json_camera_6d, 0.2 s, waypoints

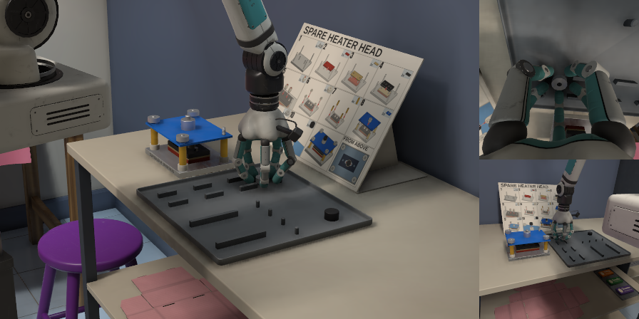R 49 34 1661, -1 93 36, -96 -10 25, 40, tips 0 -28 146, 27 -9 146, 16 23 146, -16 23 147, -27 -9 147. Base. Camera 645, 1 -93 -36
{"arm": {"position": [0.049, 0.034, 1.661], "rotation": [-0.272, 0.341, -0.900, -0.962, -0.102, 0.252], "gripper": 0.040, "thumb": [0.000, -0.028, 0.146], "index": [0.027, -0.009, 0.146], "middle": [0.016, 0.023, 0.146], "ring": [-0.016, 0.023, 0.147], "little": [-0.027, -0.009, 0.147]}, "base": [0.000, 0.000, 0.000]}

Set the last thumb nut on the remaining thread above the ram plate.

{"arm": {"position": [0.049, 0.034, 1.661], "rotation": [-0.272, 0.341, -0.900, -0.962, -0.102, 0.252], "gripper": 0.026, "thumb": [0.000, -0.020, 0.146], "index": [0.020, -0.006, 0.146], "middle": [0.012, 0.016, 0.146], "ring": [-0.011, 0.016, 0.147], "little": [-0.019, -0.006, 0.147]}, "base": [0.000, 0.000, 0.000]}
